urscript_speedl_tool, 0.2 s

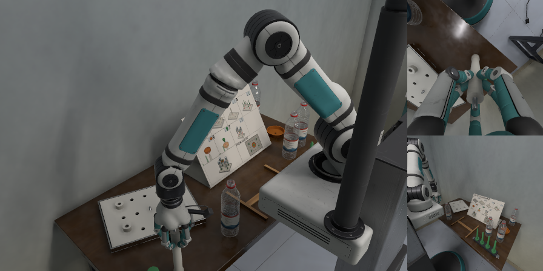R -98 843 747, 1 100 0, -88 1 -47, 20, tips 0 -18 146, 18 -6 146, 11 15 146, -10 15 146, -17 -5 146. Base. Camera 997, -1 54 84, 100 2 0

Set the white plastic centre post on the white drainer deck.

speedl(in_tool([-0.003, -0.001, -0.049, 0.00, 0.00, 0.00]), a=5)
rq_move(247)
set_thumb([0.000, 0.000, 0.000])
set_index([0.000, 0.000, 0.000])
set_middle([0.000, 0.000, 0.000])
set_ring([0.000, 0.000, 0.000])
set_little([0.000, 0.000, 0.000])
set_base([0.000, 0.000, 0.00])
